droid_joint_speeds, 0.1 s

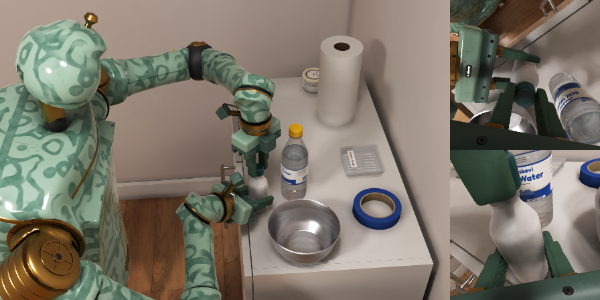R joints 54 5 -86 101 7 -70 -96, 465 172 843, 71 58 -41, 64 -77 1, 42. L joints 83 40 -67 114 -147 133 153, 458 168 940, 1 -1 -100, 74 67 0, 26. Torso joints 262. Camera 396 -792 1870, -1 74 -67, 100 -4 -5

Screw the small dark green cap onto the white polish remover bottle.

[0.00, 0.00, 0.00, 0.00, 0.00, 0.00, 0.00, 0.67, -0.08, 0.02, 0.06, 0.02, 0.00, -0.07, 0.02, 1.00, 0.000]
